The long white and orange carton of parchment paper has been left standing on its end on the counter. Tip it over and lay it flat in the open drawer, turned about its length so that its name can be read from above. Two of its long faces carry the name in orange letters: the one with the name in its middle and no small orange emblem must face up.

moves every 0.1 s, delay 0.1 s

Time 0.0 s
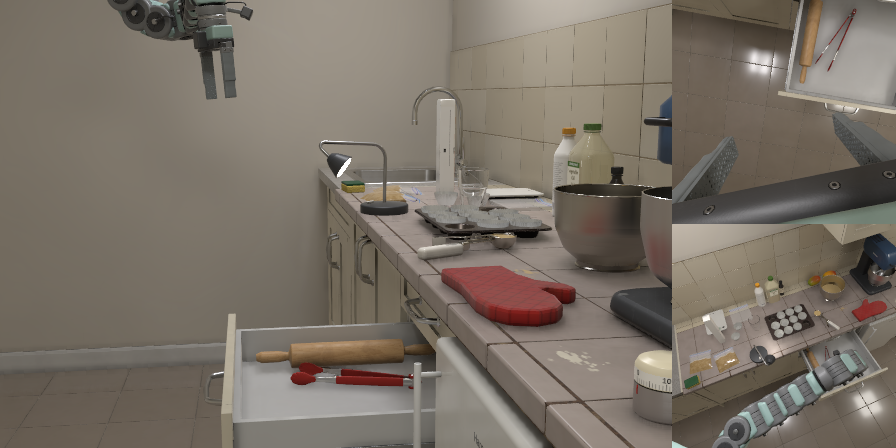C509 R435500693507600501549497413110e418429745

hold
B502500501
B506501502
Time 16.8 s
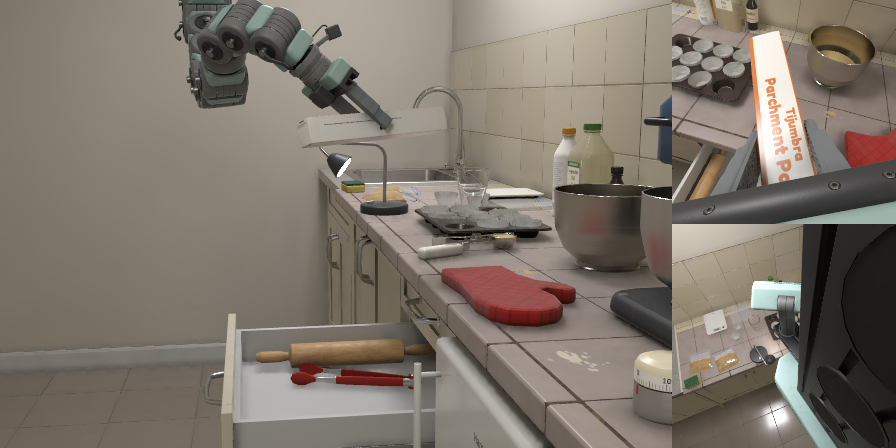C509 R519515618573565522549474417047e443490647

B468470494
B471473495
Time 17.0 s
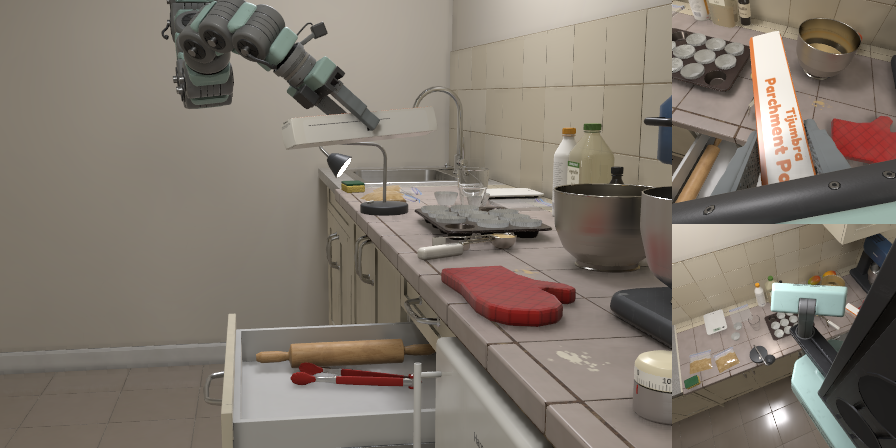C509 R513515608573565522548474416047e437490637

B475476495
B478480496
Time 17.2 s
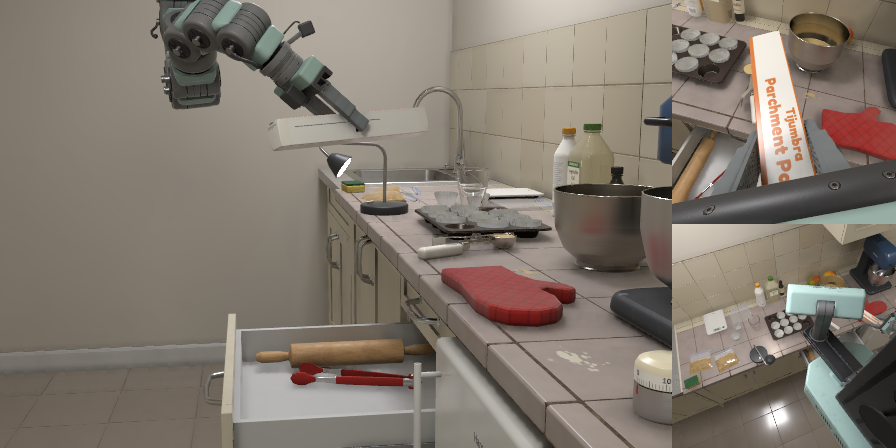C509 R508515600573565521548474416047e432490629

B482483497
B486487497
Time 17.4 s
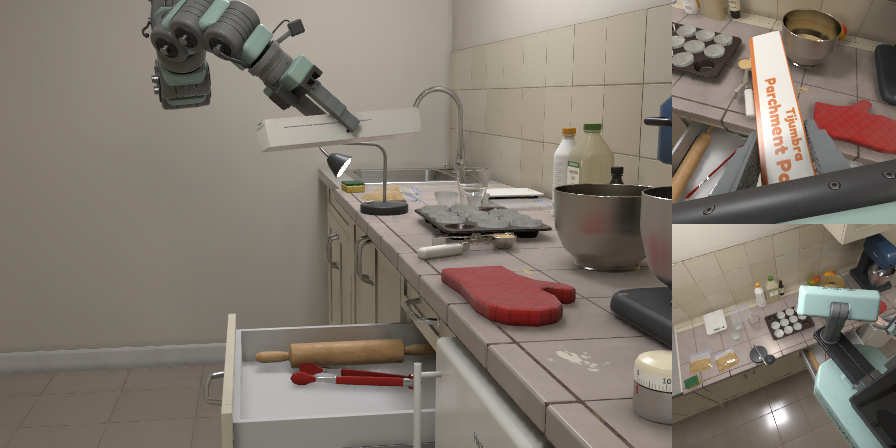C509 R505515594573565521547474416047e428490623

B489490497
B493493498
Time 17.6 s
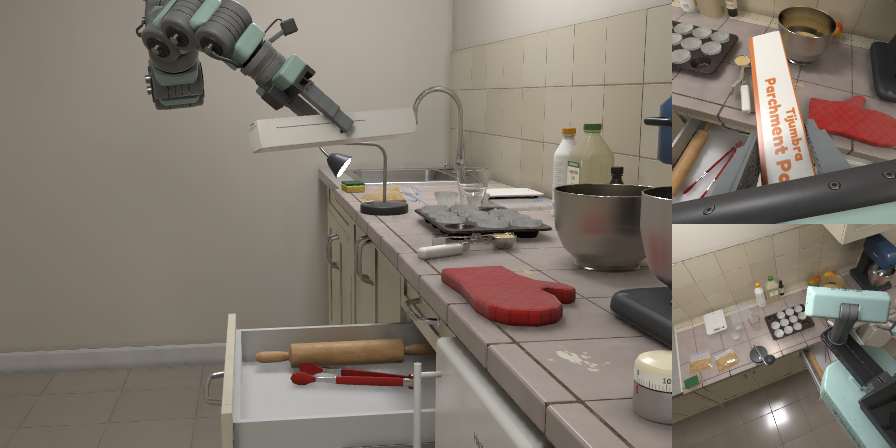C509 R502515590573565520547474416047e426490619

B497497500
hold
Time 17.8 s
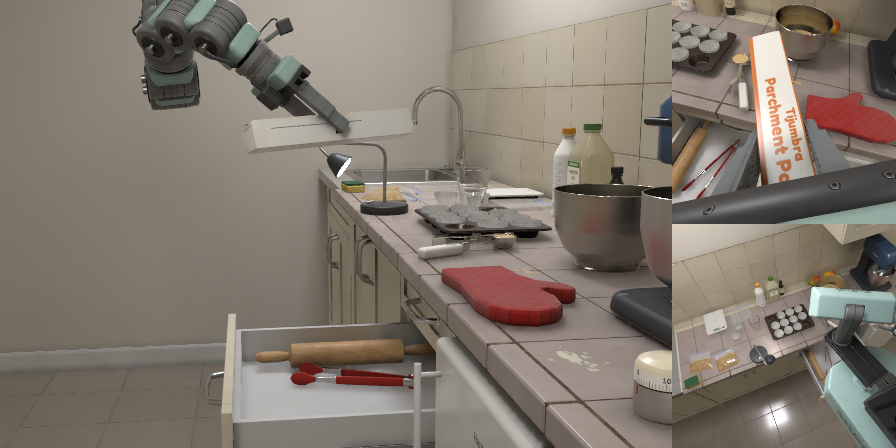C509 R501515587573565520546474415047e424490616

hold
hold
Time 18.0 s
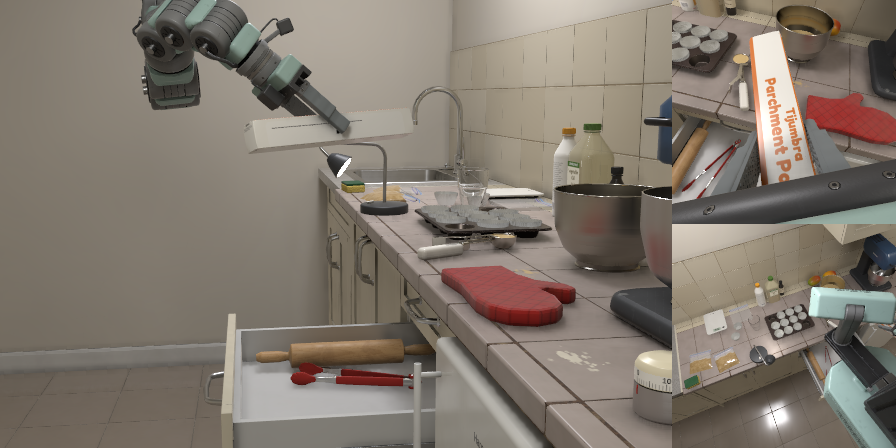C509 R501515588573565520547474416047e424490616

hold
R500502500
R500507500e500507500
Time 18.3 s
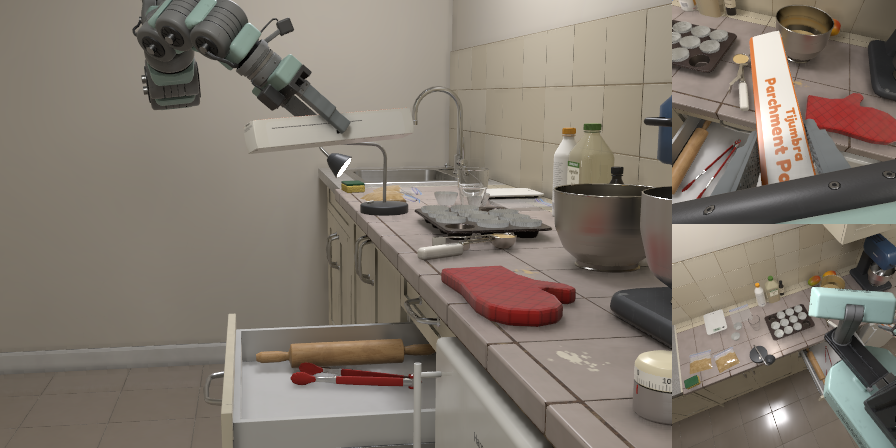C509 R501515588573565520547474416047e424490616

R500513500e500514500
R500519500e500520500
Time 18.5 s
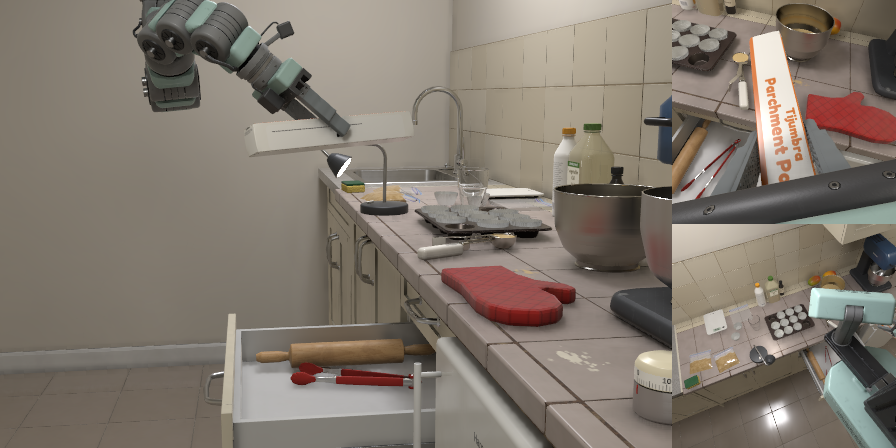C509 R501517588573565520547474416047e424491616

R500524500e499524501
R500527500e499525501
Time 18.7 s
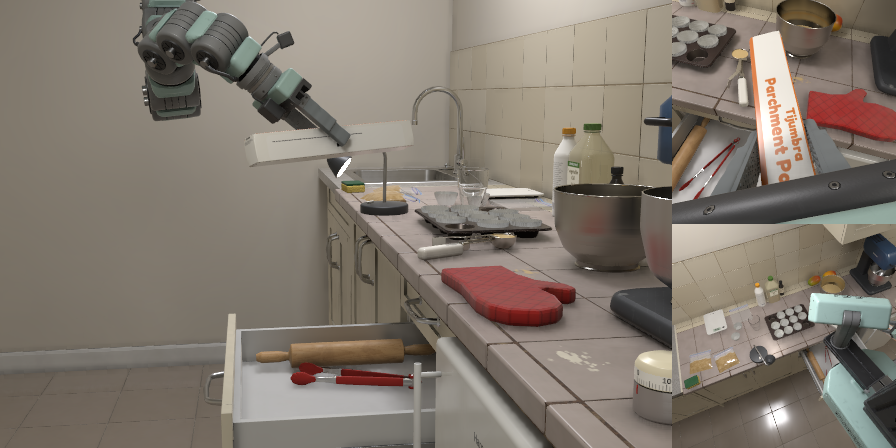C509 R501522588573565520547474416047e424495617

R500524500e500523500
R500520500e500521500
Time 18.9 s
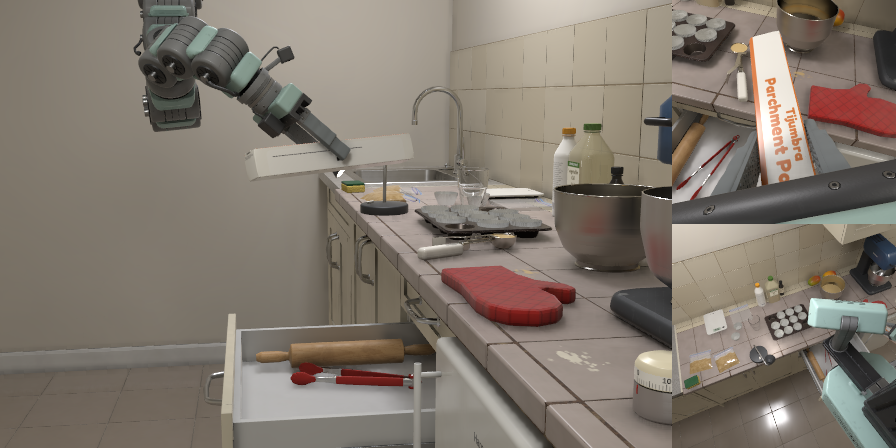C509 R501528588573565520547474415047e424501617

R500520500e500521500
R500521500e500521500
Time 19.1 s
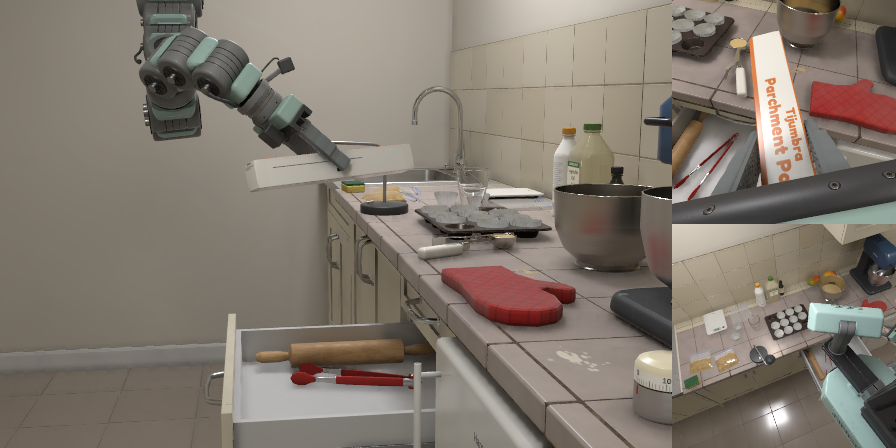C509 R501532588573565520547474416047e424505617

R500520500e500520500
R500518500e500519500
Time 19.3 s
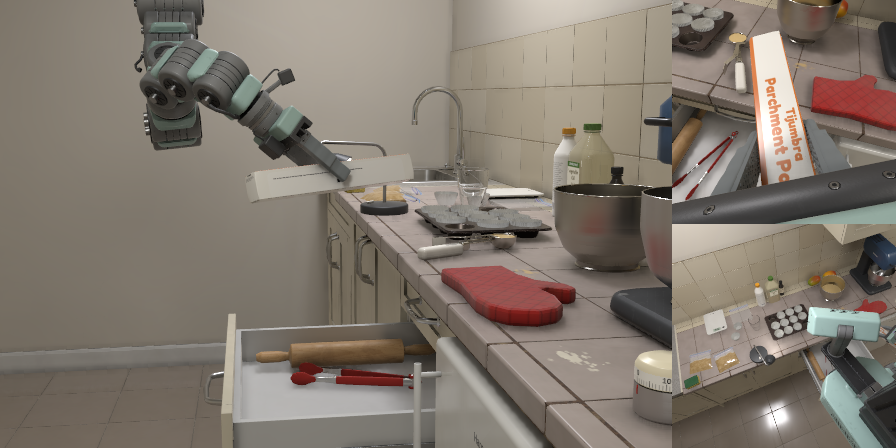C509 R501537588573565520547474416047e424510617

R500518500e500519499
R500519499e500520499
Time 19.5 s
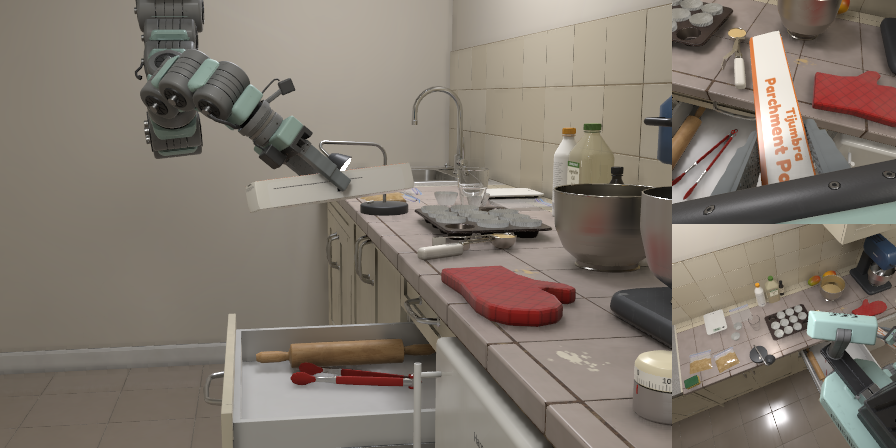C509 R501541588573565520547474416047e424514617

R500521500e500522500
R500521500e500522500
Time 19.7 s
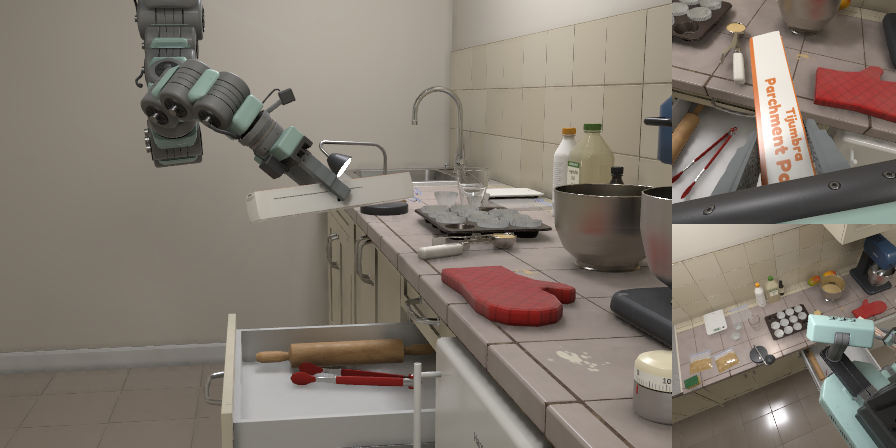C509 R501545588573565520547474416047e424518617

R500518500e500520499
R500513499e500516498
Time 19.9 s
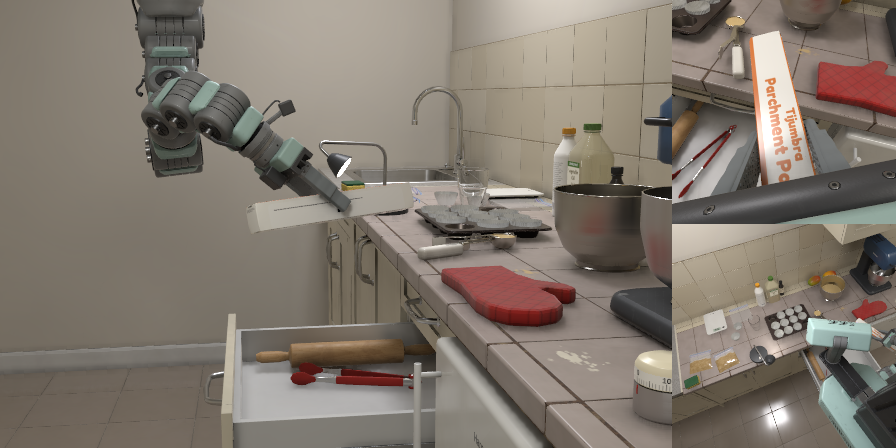C509 R501550588573565520547474416047e424523617

hold
R500501500
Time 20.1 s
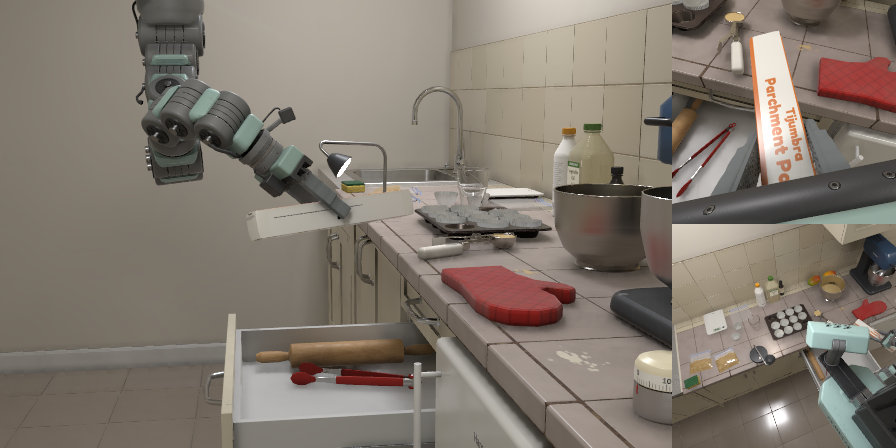C509 R501552588573565520547474416047e424527616

hold
hold
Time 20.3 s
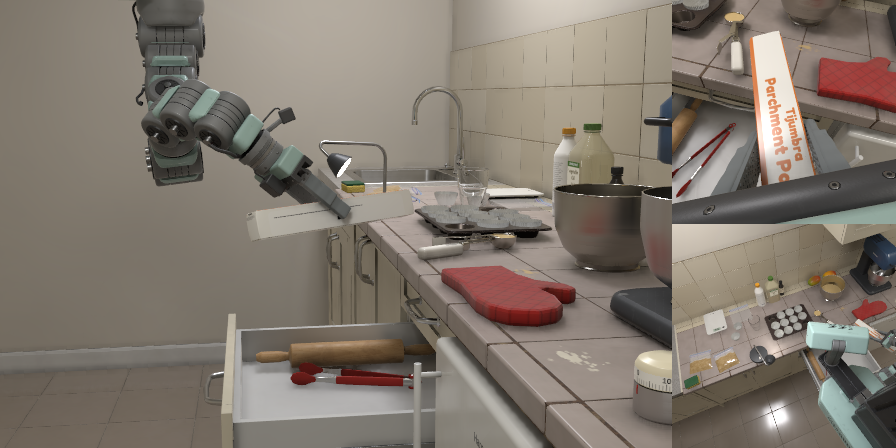C509 R501552588573565520547474416047e424527616

hold
R497510498501503500500
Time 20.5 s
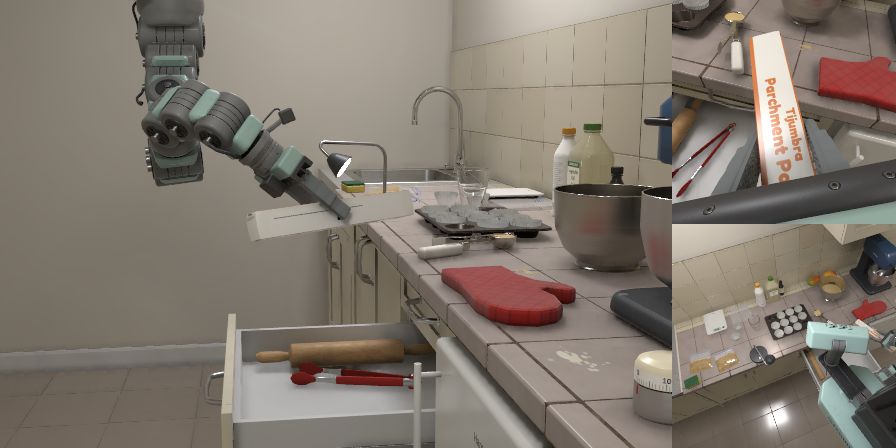C509 R501552588573565520547474416047e424527616

R494523497502506500500
R489537498503510500500
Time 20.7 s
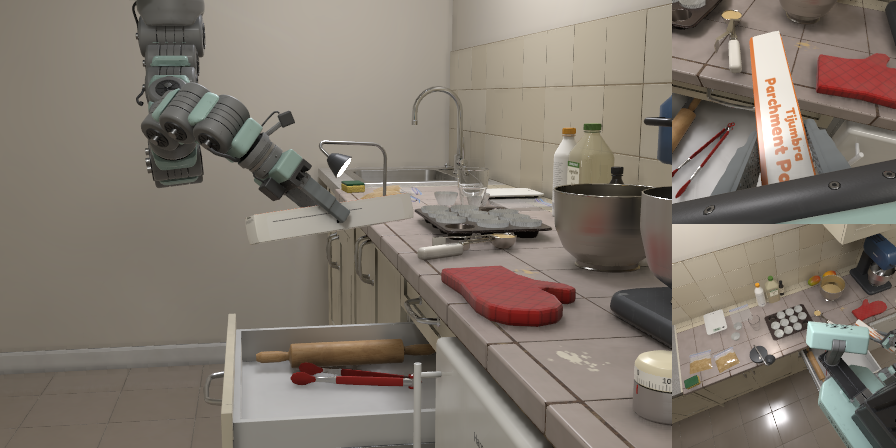C509 R501555587574565519544475414047e424528617

R487544497503512500500
R484549498504513500500
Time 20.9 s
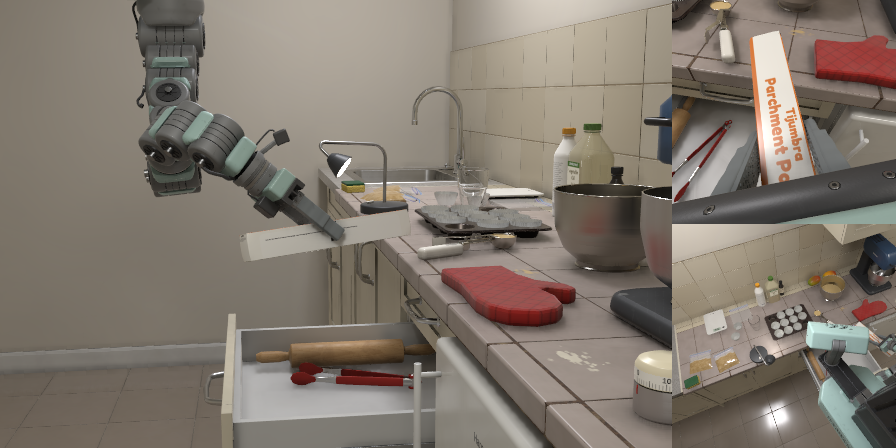C509 R498563587575564515538477410047e422534621

R483549501504512501500
R484548506504512502500
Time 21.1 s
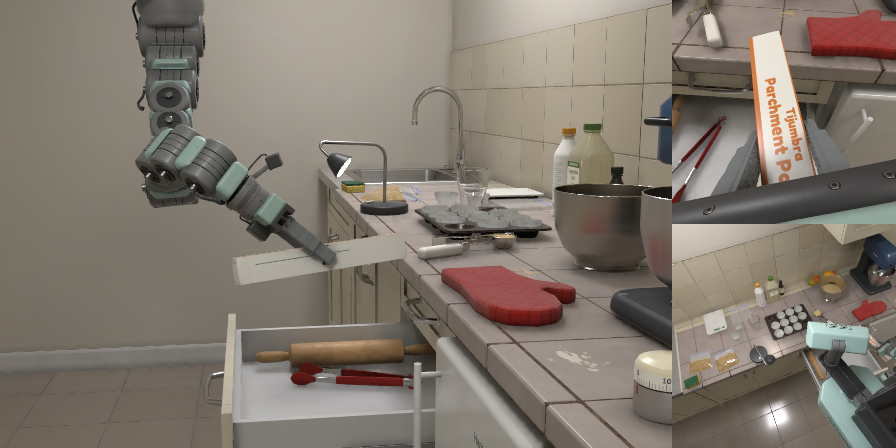C509 R495574587576564510529480407047e419542626

R488547510504511503500
R494545516506509505500
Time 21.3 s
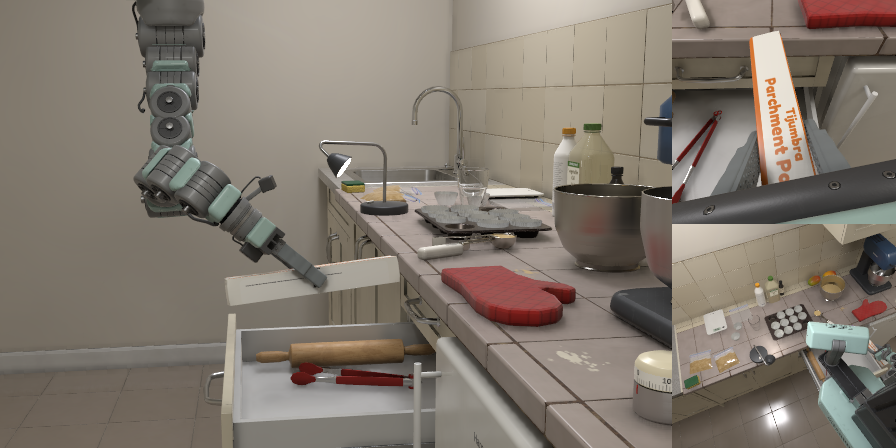C509 R492584588576565505521483404047e417548632

R500540521507507506500
R507536524507505507500
